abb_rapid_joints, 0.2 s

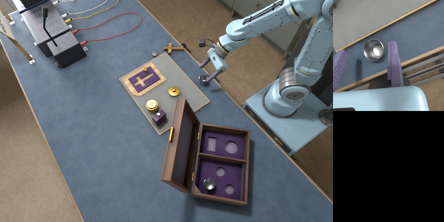R joints 46 -1 -12 139 -92 -34 -102, 338 -270 74, 69 -18 -71, -26 -96 -2, 65. Torso joints 347. Camera 760 185 890, -20 -41 -89, -83 56 -7
MoveAbsJ [46.2,-0.7,-11.9,138.9,-91.7,-34.5,-101.9], vmax, fine, tool0;
g_MoveTo 64.5;
Set_torso [347.3];

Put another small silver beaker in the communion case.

MoveAbsJ [45.2,0.7,-11.0,140.9,-84.4,-32.5,-109.7], vmax, fine, tool0;
g_MoveTo 49.5;
